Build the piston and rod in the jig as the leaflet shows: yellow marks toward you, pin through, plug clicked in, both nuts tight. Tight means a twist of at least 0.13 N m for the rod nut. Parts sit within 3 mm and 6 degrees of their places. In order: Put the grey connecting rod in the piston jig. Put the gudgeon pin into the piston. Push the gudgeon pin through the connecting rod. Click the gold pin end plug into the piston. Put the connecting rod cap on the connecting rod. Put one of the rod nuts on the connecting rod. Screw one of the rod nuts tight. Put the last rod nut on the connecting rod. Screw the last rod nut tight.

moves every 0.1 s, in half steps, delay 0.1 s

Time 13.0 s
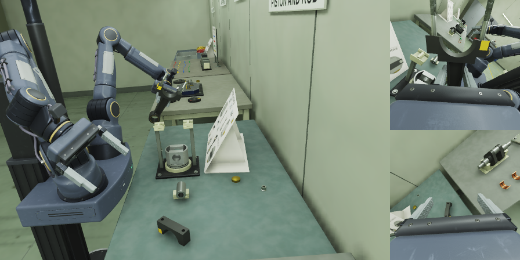C522 R446585394574566484456529415110e363518463 L458592545503528404415451483036e397523589

L536536516482506466500
L533538496482506468500
L524532469484504468500
L514526447482504466500
L504516434484504466500
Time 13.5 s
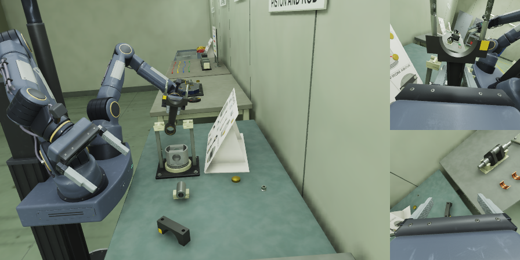C522 R446585394574566484456529415110e363518463 L467603545503512401403478494036e405543609

L500512432484502468500
L497510437487500476500
L498508449491500487500
L497502470
L495494487498502498500
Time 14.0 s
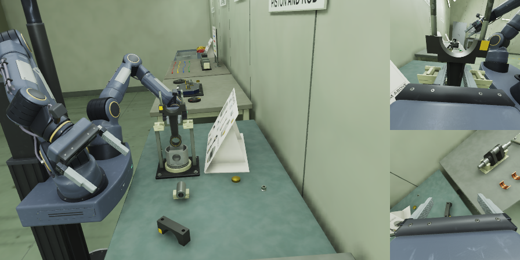C522 R446585393574566484456529415110e363518463 L468608530503501400400500497036e411557616

hold
L496492498498500500500
L498496500
L498500500496500500500
L496506500494500499500
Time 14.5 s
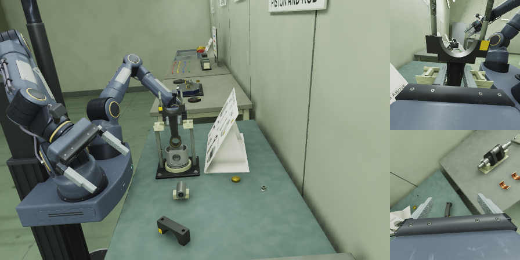C522 R446585393574566484456529415110e363518463 L468608530503500400400500497036e412558616

L496512500
L496516498
L498526498
L498534498
L498540498
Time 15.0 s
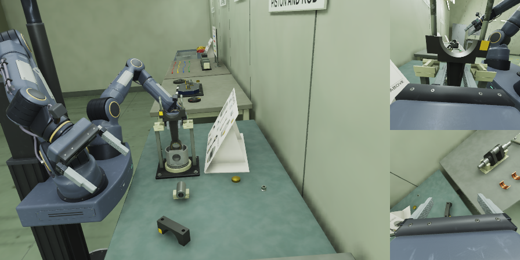C522 R446585393574566484456529415110e363518463 L468614530503498400400500497036e414564618

L498540498
L498530498498500500500
L498518498
L498506502
hold
